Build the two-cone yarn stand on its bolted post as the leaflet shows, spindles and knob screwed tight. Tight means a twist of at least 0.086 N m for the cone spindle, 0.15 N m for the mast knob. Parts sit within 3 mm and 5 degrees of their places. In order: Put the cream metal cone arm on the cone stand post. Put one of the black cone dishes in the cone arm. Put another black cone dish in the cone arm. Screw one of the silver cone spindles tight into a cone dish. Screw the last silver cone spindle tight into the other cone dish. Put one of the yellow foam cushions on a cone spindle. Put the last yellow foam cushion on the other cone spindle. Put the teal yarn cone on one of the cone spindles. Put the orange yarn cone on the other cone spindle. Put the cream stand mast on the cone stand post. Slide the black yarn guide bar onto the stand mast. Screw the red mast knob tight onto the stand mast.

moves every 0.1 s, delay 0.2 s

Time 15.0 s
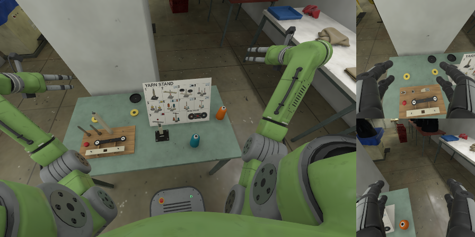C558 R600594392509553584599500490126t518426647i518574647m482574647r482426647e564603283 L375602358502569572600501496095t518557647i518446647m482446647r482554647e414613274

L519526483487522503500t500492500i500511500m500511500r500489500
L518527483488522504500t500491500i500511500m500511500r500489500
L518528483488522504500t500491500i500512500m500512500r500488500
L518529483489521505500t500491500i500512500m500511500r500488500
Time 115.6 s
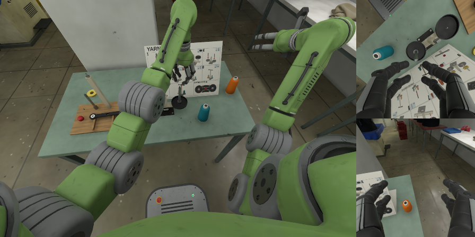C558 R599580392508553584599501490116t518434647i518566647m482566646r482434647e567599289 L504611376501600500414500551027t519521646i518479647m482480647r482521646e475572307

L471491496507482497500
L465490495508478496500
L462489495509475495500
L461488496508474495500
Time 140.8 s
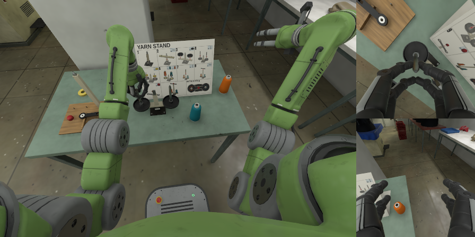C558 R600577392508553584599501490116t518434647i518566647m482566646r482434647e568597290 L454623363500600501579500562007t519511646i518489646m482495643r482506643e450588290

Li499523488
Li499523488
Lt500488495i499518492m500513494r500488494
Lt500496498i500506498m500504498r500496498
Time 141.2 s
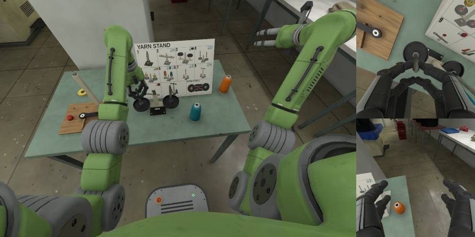C558 R600577392508553584599501490116t518434647i518566647m482566646r482434647e568597290 L453623362500600501585500552007t519511646i518489646m482495643r482506643e450589290

Lt500501500i500499500m500499500r500501500
Lt500501500i500499500m500499500r500501500
L500499499500498500500t500501500i500498500m500499500r500501500
L501499500500489500500t500502500i500498500m500498500r500502500
L502500501500479500500t500503500i500497500m500497500r500503500
L503500502500464500500m500496500r500504500
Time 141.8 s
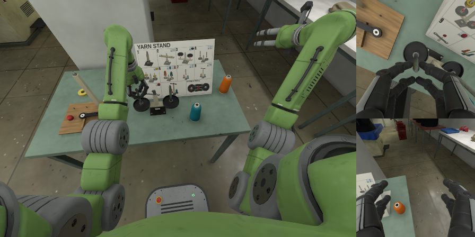C558 R600577392508553584599501490116t518434647i518566647m482566646r482434647e568597290 L454623363500600501583500555012t519514647i518486646m482493644r482508644e450588290

L504499505500450500500i500497500m500494501r500506501
L503499507500444500500t500501500m500493502r500506502e502489506
L501499507500443500500m500494502r500505502e501494509
L499500507500443500500t500501500e500498510
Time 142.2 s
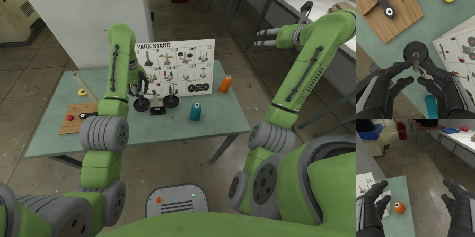C558 R600577392508553584599501490116t518434647i518566647m482566646r482434647e568597290 L455623365499600500537500593018t519517647i518483646m482488645r482513644e451585291

L497500507500443500500m500498501r500502501e499498509
L495499507500443500500e498497509
L494499506500443500500m500499500e498499508
L493499504500442500500r500501500e497500507
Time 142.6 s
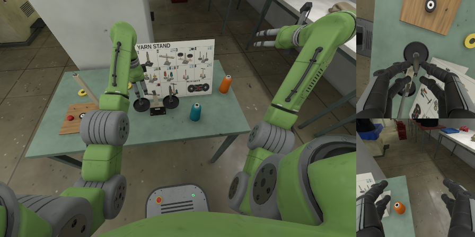C558 R600577392508553584599501490116t518434647i518566647m482566646r482434647e568597290 L455624368500600499454501589020t519518647i518482647m482483646r482517646e451583294

L492499503500443500500e496499505
L491500501500443500500e496500503
L490499499500443501500e496501501
L490499497500443500500e496501499
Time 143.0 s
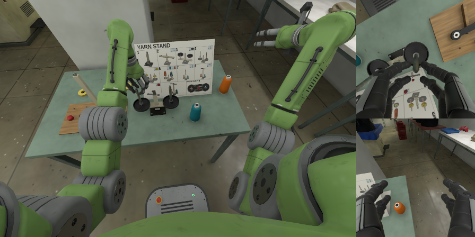C558 R600577392508553584599501490116t518434647i518566647m482566646r482434647e568597290 L452624371501600499401501512020t519518647i518482647m482482646r482518646e449582297

L491499496500443500500e496501497
L492499494500443500500e497502496
L493500492500443500500e497503495
L495500491500442500500e498502493
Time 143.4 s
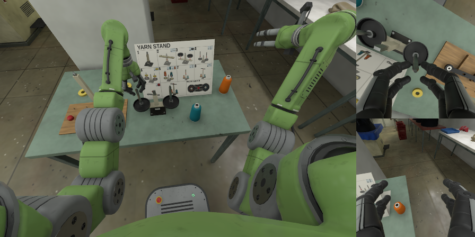C558 R600577392508553584599501490116t518434647i518566647m482566646r482434647e568597290 L448623370501600499419500441020t519518647i518482647m482482646r482518646e448582296

L496500491500443500500e499502493
L498499490500443500500e500503493
L500499490500443500500e501503493
L503499491500443500500e501504493
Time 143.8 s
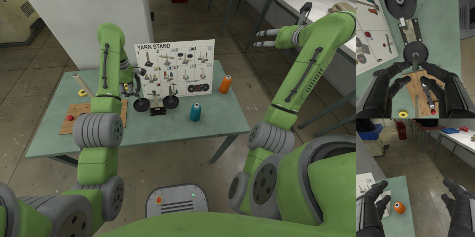C558 R600577392508553584599501490116t518434647i518566647m482566646r482434647e568597290 L446624367501600500493501400020t519518647i518482647m482482646r482518646e447584293

L504499491499443500500e502504495
L505500492499443500500e503502495
L506499494500443500500e504501496
L508500495500442500500e503500497
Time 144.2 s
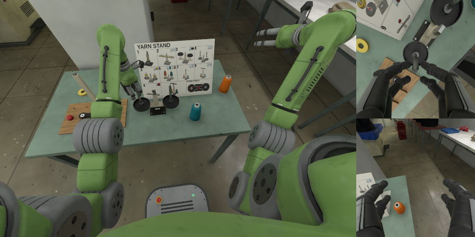C558 R600577392508553584599501490116t518434647i518566647m482566646r482434647e568597290 L448623363501600501571500429020t519518647i518482647m482482646r482518646e448585289

L508500497500446499500e503499499
L505499498500467500500e502499500
L501500499500488500500e501500501
hold
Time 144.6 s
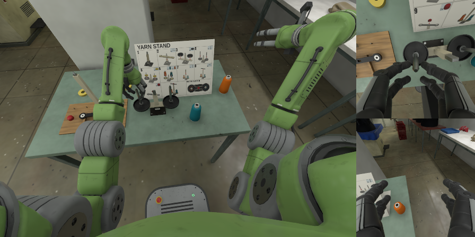C558 R600577392508553584599501490116t518434647i518566647m482566646r482434647e568597290 L451623362500600501600500504020t519518647i518482647m482482646r482518646e449585288

hold
Lt500497500i500503500m500502500r500498500
Lt500495500i500505500m500504500r500495500
Lt500495500m500504500
Lt500495500i500505500m500505500r500495500
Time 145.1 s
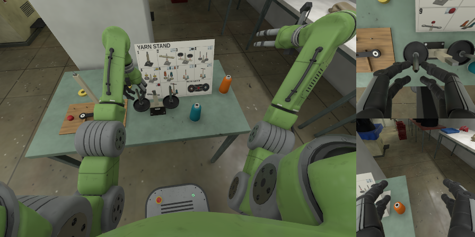C558 R600577392508553584599501490116t518434647i518566647m482566646r482434647e568597290 L451624362500600501600500506019t519517647i518483647m482482646r482518646e449585288

Lt500498500i500504500m500505500r500495500
Li500502499m500501499r500499499
Lt500491496i500513494m500511495r500489495
Lt500483491i500523488m500520489r500480489
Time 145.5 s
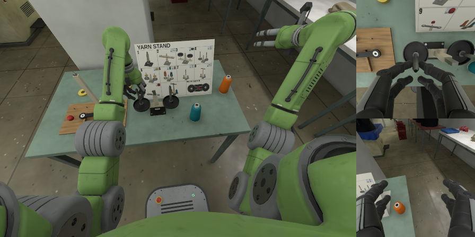C558 R600577392508553584599501490116t518434647i518566647m482566646r482434647e568597290 L451624362500600501600500506010t519513647i518487647m482488646r482512647e449585288

L499499499500504500500t500482491i500525487m500521489r500479489
L495499499500525500500m500517491r500483491
L492498500500547500500
L490499501500557500500
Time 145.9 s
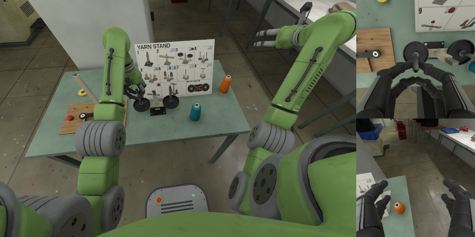C558 R600577392508553584599501490116t518434647i518566647m482566646r482434647e568597290 L451624362500600501600500498007t519511646i518489646m482495643r482505643e449586288

L491499503501559500500e496503507
L493499505501559499500e496499508
L494499506500559500500e497497510
L496499507500559500500e498497510
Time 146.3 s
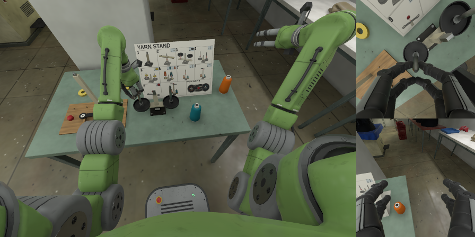C558 R600577392508553584599501490116t518434647i518566647m482566646r482434647e568597290 L448624363501600501573500432007t519511646i518489646m482495643r482505643e448588289

L498498508501559500500e499496510
L500498508501559500500e500497510
L502499507501559500500e501498510
L504499506500559500500e502497510
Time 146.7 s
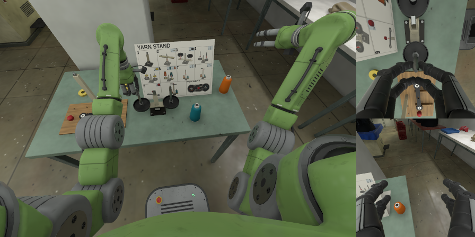C558 R600577392508553584599501490116t518434647i518566647m482566646r482434647e568597290 L446624366501600500493500400007t519511646i518489646m482495643r482505643e447586293

L506499505500559500500e503497508
L507498503501559500500e503498506
L508498502501559499500e504499504
L508499500500559500500e504499504
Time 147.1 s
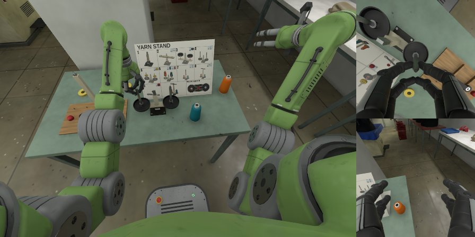C558 R600577392508553584599501490116t518434647i518566647m482566646r482434647e568597290 L449624370501600499418500442007t519511646i518489646m482495643r482505643e448585297

L508499498500560500500e505500501
L508499495500560500500e504501499
L507498494500559500500e504502497
L505498492500559500500e503502496
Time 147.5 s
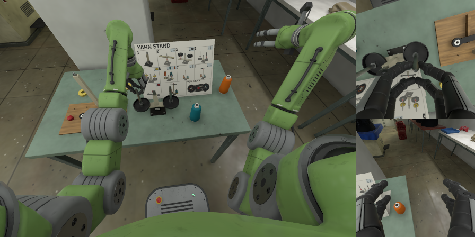C558 R600577392508553584599501490116t518434647i518566647m482566646r482434647e568597290 L452624370500600499404500527007t519511646i518489646m482495643r482505643e450585297

L504498491500559499500e502501494
L502498490500559500500e501501494
L500498489500559500500e500502493
L497499489500559500500e499502493
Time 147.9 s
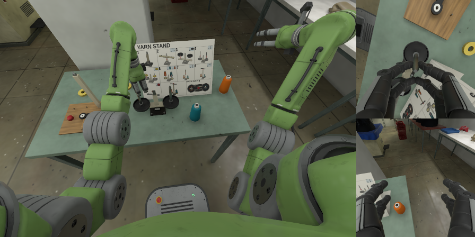C558 R599577392508553584599501490116t518434647i518566647m482566646r482434647e568597290 L455624368499600499461501592007t519511646i518489646m482495643r482505643e451586295

L495499490500559500500e498503492
Re500499501 L494498491500559500500e498506495
L493498492500555500500e497505496
L495498495500534500500e498503499
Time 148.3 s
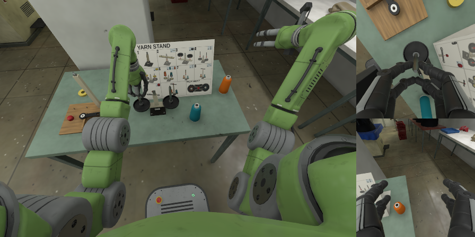C558 R599577392508553584599501490116t518434647i518566647m482566646r482434647e568597290 L455624364499600500547500589007t519511646i518489646m482495643r482505643e451587291

L497498498500512500500
L498498499i501523488m500516492r500484492
hold
hold
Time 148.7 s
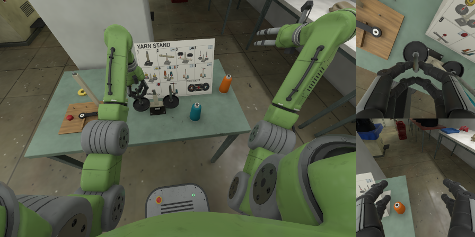C558 R600576392508553584599501490116t518434647i518566647m482566646r482434647e568596290 L454623362500600501585500552007t519511646i518489646m482495643r482505643e450588290

Lt500490496i500514494m500510496r500490496
Lt500498499i500503499m500502499r500498499
Lt500501500i500499500m500499500r500501500
L499499499500497500500t500501500i500498500r500501500
L501499500500489500500t500501499m500498499r500502499
L502500501500478500500t500502499i500498499r500502499
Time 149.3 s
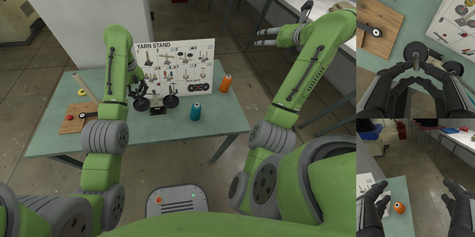C558 R600576392508553584599501490116t518434647i518566647m482566646r482434647e568596290 L453622362499600501584500554011t519514647i518487646m482493644r482507644e450588290

L503500503500463500500t500503500i500497500m500497500r500503500
L504499505500450500500t500502500i500497500m500496501r500504501
L503499506500444500500t500502500i500497500m500494502r500506502e502490505
L501499507501443500500i500498500m500494502r500506502e501495507
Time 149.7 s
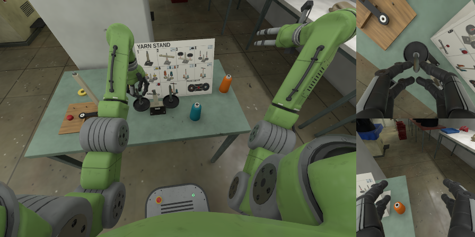C558 R600576392508553584599501490116t518434647i518566647m482566646r482434647e568596290 L455623364499600500555500584016t519516646i518485646m482491643r482509643e451586290

L499500508500443500500m500495502r500505502e500497509
L498500507500443500500r500504501e499497510
L496499507500443500500i500499501m500498501e498497508
L494499506500443500500m500498501r500502501e497499508
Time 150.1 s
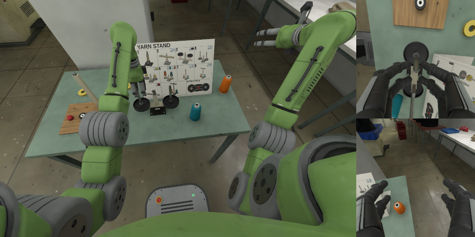C558 R600577392508553584599501490116t518434647i518566647m482566646r482434647e568597290 L455623367499600499473501596019t519518646i518483646m482484646r482516646e451583293

L492499504500443500500e497500506
L491499503500443500500e496500504
L491499501500443500500e496500503
L490499499500442500500e496501501
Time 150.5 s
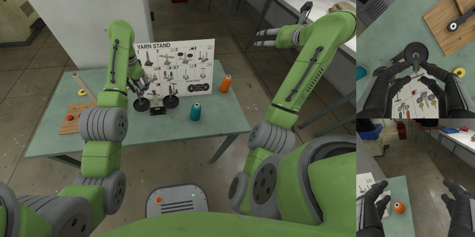C558 R600577392508553584599501490116t518434647i518566647m482566646r482434647e568597289 L453623370500600499409501542020t519518646i518482647m482482647r482518647e450582296

L490499497500442500500e496502499
L491499495500443500500e496502497
L492500494500443500500e497502496
L493500493500443500500e497502494
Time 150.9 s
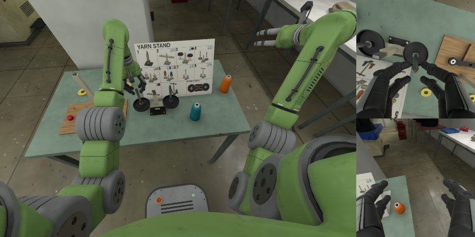C558 R600577392508553584599501490116t518434647i518566647m482566646r482434647e568596290 L449623370501600499414501449020t519518646i518482647m482482647r482518647e448582296

L495500491500443500500e498501493
L497499490500443500500e499502492
L499499490499443500500e500503493
L500499490499443500500e501504494
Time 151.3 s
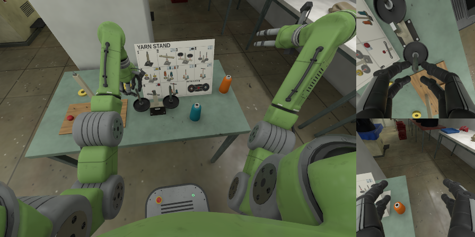C558 R600577392508553584599501490116t518434647i518566647m482566646r482434647e568597289 L447624367501600500472501404020t519518646i518482647m482482647r482518647e447583293

Re500499502 L502500491500442500500e501506494
L504500491500442500500e502504494
L506499492500443499500
L507499494500443500500
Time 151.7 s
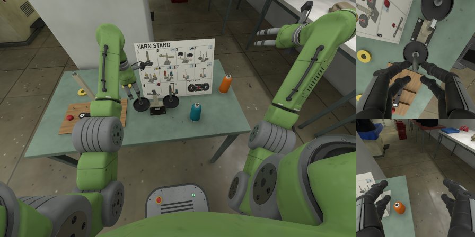C558 R600576392508553584599501490116t518434647i518566647m482566646r482434647e568596290 L447623364501600501555500417020t519518646i518482647m482482647r482518647e447584290

L507500495500443500500
L507499497500447500500
L504499499500467500500
hold
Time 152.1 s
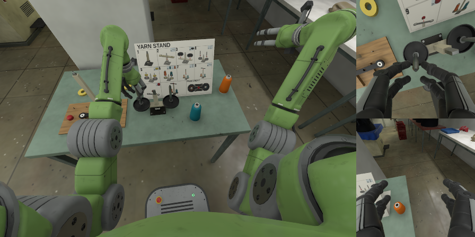C558 R600576392508553584599501490116t518434647i518566647m482566646r482434647e568596290 L451623362500600501600500496020t519518646i518482647m482482647r482518647e449580286

hold
L499500498500500500500
hold
L500499499
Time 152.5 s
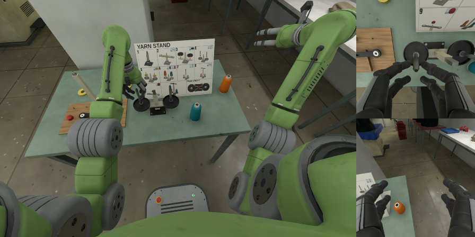C558 R600577392508553584599501490116t518434647i518566647m482566646r482434647e568596290 L451623362500600501600500506020t519518646i518482647m482482647r482518647e449580286

hold
Lt499498500i500504500m500503500r500497500
Lt499496500i500506500m500505500r500494500
Re500499501 Li500506500m500505500e500505503
